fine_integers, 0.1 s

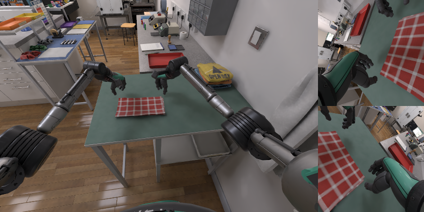R 644 -107 963, -3 -2 -100, 92 39 -3, 36, tips 15 21 124, 21 72 125, 4 72 125, -13 73 121, -28 74 109. L 668 132 966, 11 18 -98, -78 62 3, 35, tips 15 -22 124, 21 -73 126, 4 -71 125, -12 -71 122, -27 -73 109. Base. Head -8 45. Camera 92 -11 1423, 68 -10 -72, -14 -99 0
64420,-10692,96342,-17265,-26072,490,3561,1473,2127,12435,2126,7180,12514,377,7196,12479,-1259,7271,12135,-2772,7431,10921,66819,13234,96590,-12816,26626,1774,3547,1477,-2154,12414,2067,-7259,12563,377,-7143,12519,-1245,-7108,12153,-2741,-7334,10936,0,0,0,-1398,7848

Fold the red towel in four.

64448,-10736,96843,-17099,-26366,162,3595,1496,2160,12441,2123,7173,12517,379,7155,12477,-1256,7329,12130,-2767,7465,10919,66878,13399,97060,-12768,26630,1421,3625,1485,-2096,12416,2098,-7271,12521,380,-7204,12531,-1244,-7304,12152,-2777,-7536,10933,12,0,0,-1403,7849
